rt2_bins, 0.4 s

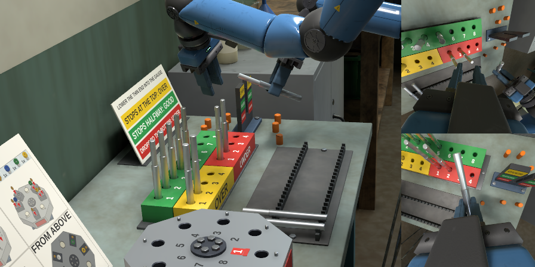R 405 -220 159, 42 20 -89, 33 -94 -5, 14. L 528 -79 219, -12 -39 -91, -40 -82 41, 28. Base. Camera 219 1328 681, 22 -90 -37, -98 -21 -8

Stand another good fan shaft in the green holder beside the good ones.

0 133 171 124 135 86 164 255 100 120 140 96 168 124 180 128 128 128
